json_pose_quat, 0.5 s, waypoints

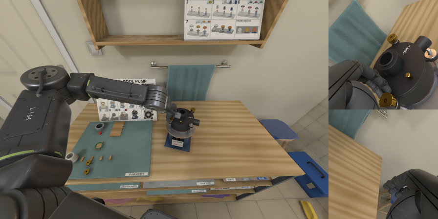R 419 -384 383, 0 0 -100, 100 0 0, 81, tips 13 -10 103, 18 89 104, 3 90 105, -11 90 102, -24 88 86. L 483 107 231, 0 0 -100, -98 18 0, 18, tips 12 -24 104, 20 -55 105, 6 -55 105, -8 -36 47, -18 -35 43. Base. Head 18 42. Camera 133 25 612, 71 23 -67, 31 -95 0
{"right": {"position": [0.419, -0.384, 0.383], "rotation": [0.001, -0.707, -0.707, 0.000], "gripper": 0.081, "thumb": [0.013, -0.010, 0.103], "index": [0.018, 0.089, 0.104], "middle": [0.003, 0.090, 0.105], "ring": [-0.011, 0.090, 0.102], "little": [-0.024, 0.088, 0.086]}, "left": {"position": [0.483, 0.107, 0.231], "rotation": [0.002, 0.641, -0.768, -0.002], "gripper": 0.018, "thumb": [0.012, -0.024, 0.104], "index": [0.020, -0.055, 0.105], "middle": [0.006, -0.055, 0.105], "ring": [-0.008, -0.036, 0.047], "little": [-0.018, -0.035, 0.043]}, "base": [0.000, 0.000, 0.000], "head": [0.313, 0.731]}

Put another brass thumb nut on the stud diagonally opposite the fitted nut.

{"right": {"position": [0.419, -0.385, 0.383]}, "left": {"position": [0.482, 0.107, 0.231], "rotation": [0.002, 0.491, -0.871, -0.003], "gripper": 0.003, "thumb": [0.014, -0.036, 0.101], "index": [0.019, -0.049, 0.104], "middle": [0.006, -0.049, 0.103], "ring": [-0.008, -0.036, 0.046], "little": [-0.018, -0.034, 0.043]}}
